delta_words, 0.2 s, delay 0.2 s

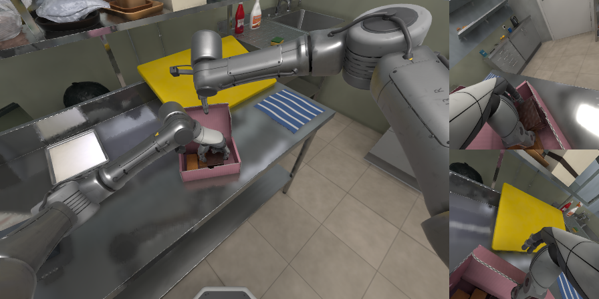R -75 415 581, 1 100 -7, -15 7 99, 79, tips 11 4 134, 26 99 136, 7 98 135, -11 43 72. L -36 568 450, 0 100 4, -98 0 -20, 39, tips 12 -13 134, 16 -88 136, 7 -47 74, -10 -44 66. Base. Head 0 49. Camera 1478, 0 75 66, 100 0 0

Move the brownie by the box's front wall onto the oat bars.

R left 1 close 1t500499500i500501500m500500500r500500500 L left 52 down 4 away 7 tipaway 0 close 15t499497500i500503500m500500500r500500500 B500500500 E501500
